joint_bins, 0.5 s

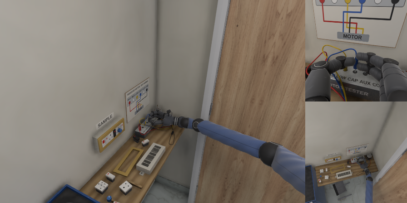R joints 58 32 -64 65 -10 26 147, 1123 -83 948, 58 82 -1, 82 -58 3, 1, tips 0 -13 159, 15 9 160, -15 12 161. Torso joints 671. Base. Camera 55 254 1663, 84 -28 -47, -32 -95 1

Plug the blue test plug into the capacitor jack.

127 127 128 127 128 129 127 0 128 128 128 128 128 128 128 128 128 128 128 128 128
